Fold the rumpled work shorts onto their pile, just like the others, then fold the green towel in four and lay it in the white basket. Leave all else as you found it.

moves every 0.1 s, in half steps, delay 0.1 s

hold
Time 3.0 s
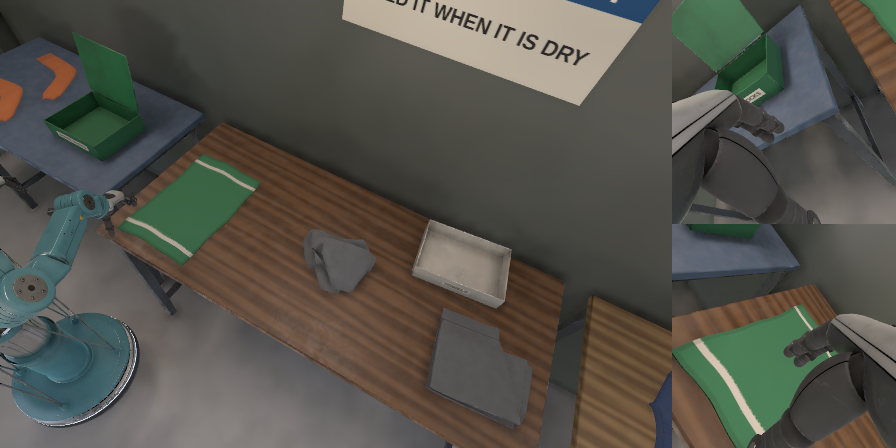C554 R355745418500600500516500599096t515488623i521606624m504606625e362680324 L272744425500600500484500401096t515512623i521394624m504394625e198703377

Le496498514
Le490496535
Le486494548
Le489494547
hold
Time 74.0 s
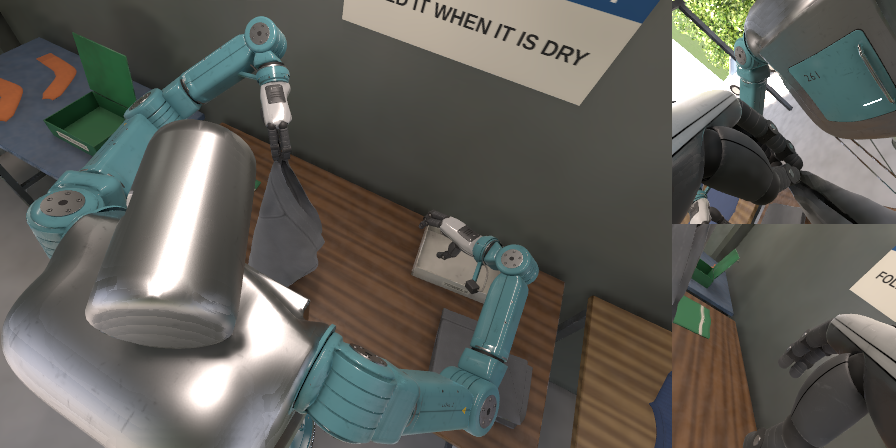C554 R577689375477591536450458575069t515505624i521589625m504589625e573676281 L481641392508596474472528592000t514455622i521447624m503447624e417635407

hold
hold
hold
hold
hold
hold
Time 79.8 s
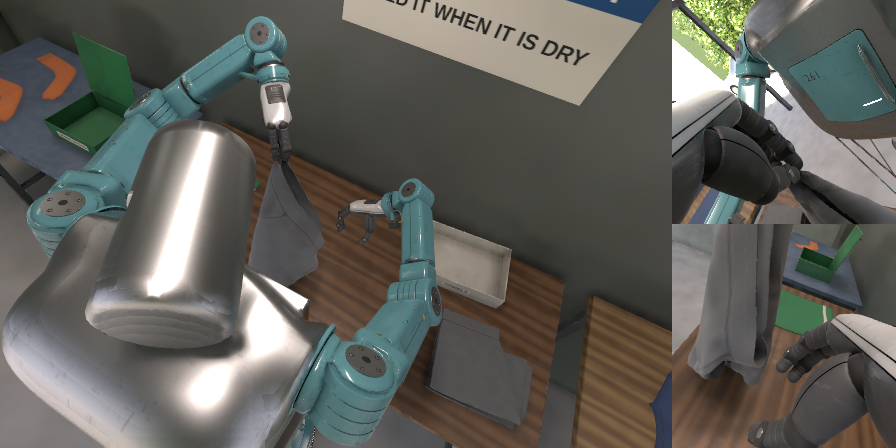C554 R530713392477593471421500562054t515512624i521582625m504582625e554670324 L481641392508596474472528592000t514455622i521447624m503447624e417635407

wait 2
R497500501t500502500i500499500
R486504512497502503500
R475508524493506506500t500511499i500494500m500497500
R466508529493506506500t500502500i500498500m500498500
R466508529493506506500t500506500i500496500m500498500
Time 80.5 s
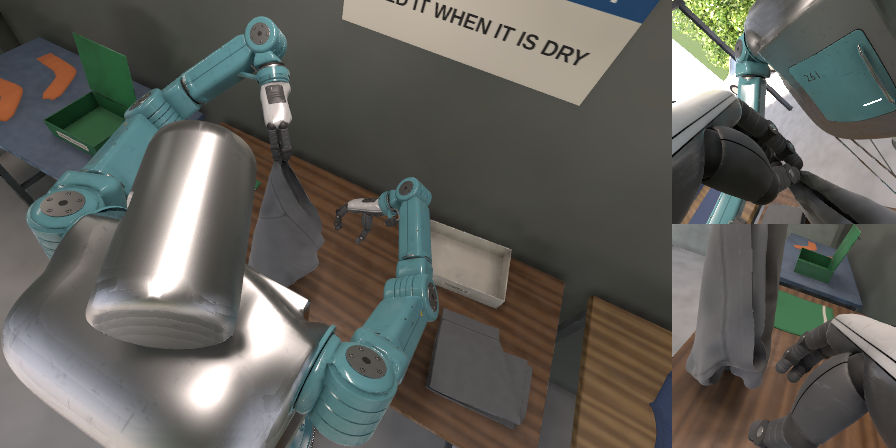C554 R527714395474592469422499563051t515515624i521580625m504582625e551669327 L481641392508596474472528592000t514455622i521447624m503447624e417635407

R466508529493506506500t500496500i500501500m500498500
R467508525493506506500t500497500
R472512510497504503500i500501500
R477516492
R480518481
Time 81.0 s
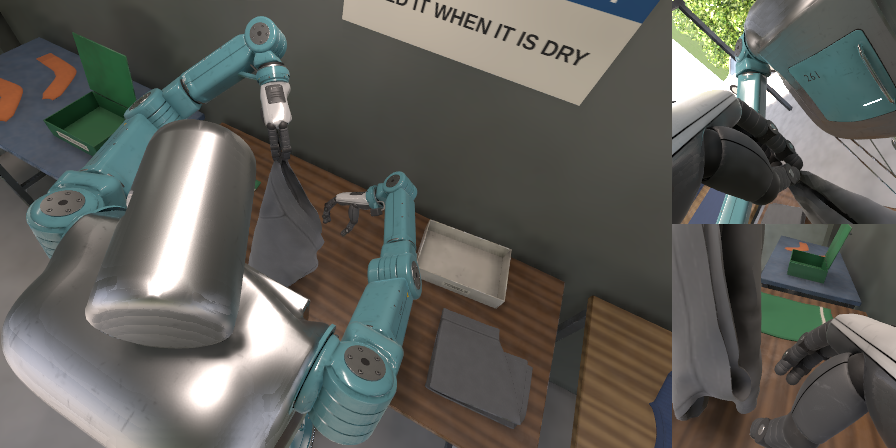C554 R518716401468588465426500567048t515516624i521579625m504579625e543665334 L481641392508596474472528592000t514455622i521447624m503447624e417635407

R480516481
R482514481
R484508482
R486504483
R486504483
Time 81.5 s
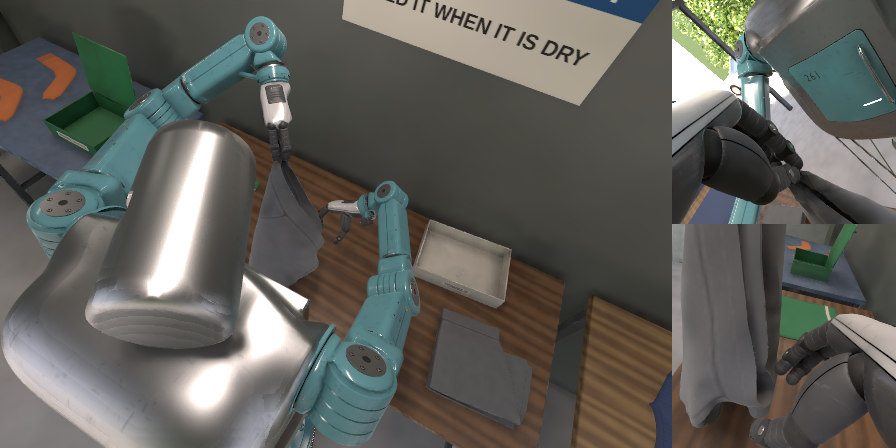C554 R513720396468588465426500567048t515515624i521579625m504579625e544673328 L481641392508596474472528592000t514455622i521447624m503447624e417635407

R486506483
R484506482
R483504484
R487504486
R491502490
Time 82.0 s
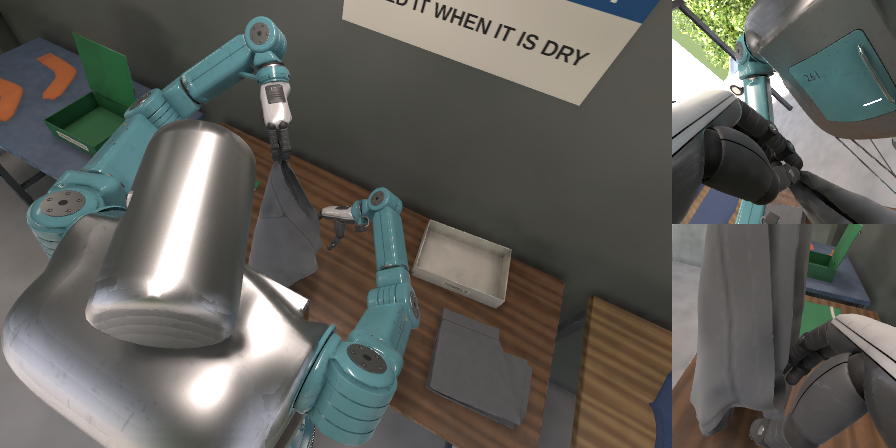C554 R509721392469588465426500567048t515515624i521579625m504579625e545677324 L481641392508596474472528592000t514455622i521447624m503447624e417635407

hold
R500500500
hold
hold
hold
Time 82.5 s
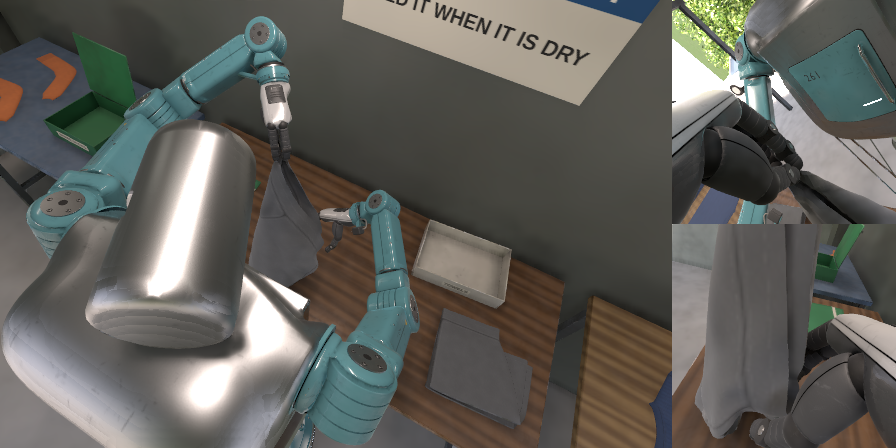C554 R508721390468588465426500567048t515515624i521579625m504579625e545679322 L481641392508596474472528592000t514455622i521447624m503447624e417635407

hold
hold
hold
hold
hold
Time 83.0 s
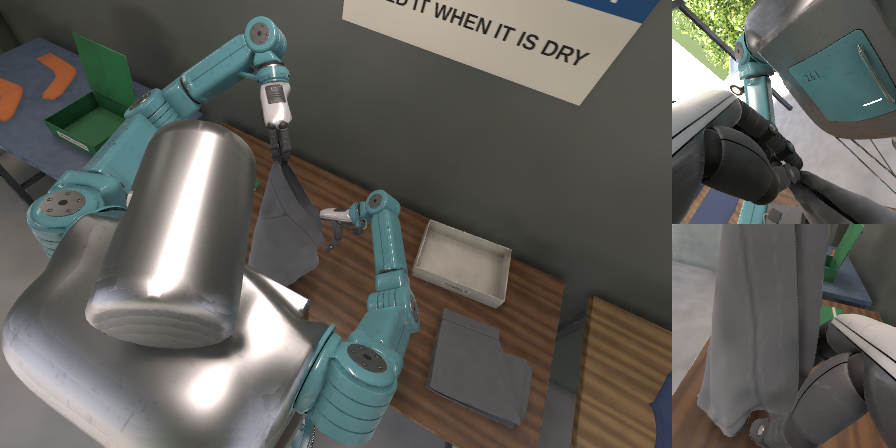C554 R508721390468588465426500567048t515515624i521579625m504579625e545678322 L481641392508596474472528592000t514455622i521447624m503447624e417635407

hold
hold
hold
hold
hold
